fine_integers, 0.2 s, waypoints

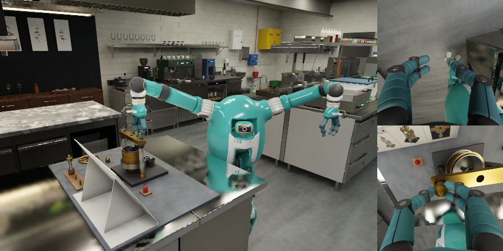R 403 -616 265, 0 0 -100, -89 -46 0, 15, tips 0 -17 145, 12 16 146, -12 14 146. L 364 385 217, -1 0 -100, 27 -96 0, 40, tips 0 29 145, 12 -28 146, -12 -28 146. Base. Camera 1547 -525 658, -95 12 -30, 12 99 0
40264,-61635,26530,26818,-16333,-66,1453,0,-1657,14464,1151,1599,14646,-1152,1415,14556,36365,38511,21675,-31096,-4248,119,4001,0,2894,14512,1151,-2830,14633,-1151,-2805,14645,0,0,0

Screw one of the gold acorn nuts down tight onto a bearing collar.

40239,-61833,26530,22464,-21954,-70,87,0,806,13282,1152,-393,13840,-1151,-269,13850,36346,38494,21723,-31035,-4118,97,3995,0,2903,14509,1151,-2840,14627,-1152,-2814,14639,3,8,-2
